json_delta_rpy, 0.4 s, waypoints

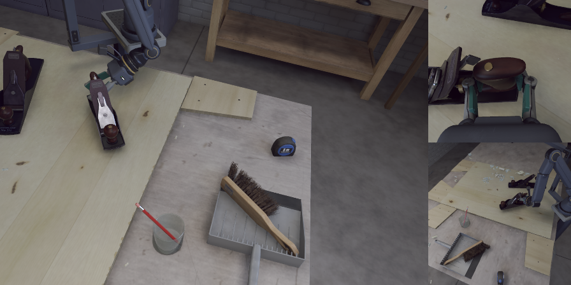R 329 -260 97, -14 -81 -58, -99 17 0, 49. Camera 1191 -491 820, -51 46 -72, 54 83 14

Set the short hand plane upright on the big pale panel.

{"arm": {"position": {"x": 0.5, "y": 0.6, "z": -4.3}, "rotation": {"roll": -0.2, "pitch": -2.3, "yaw": 0.0}, "grip": 0.40}}
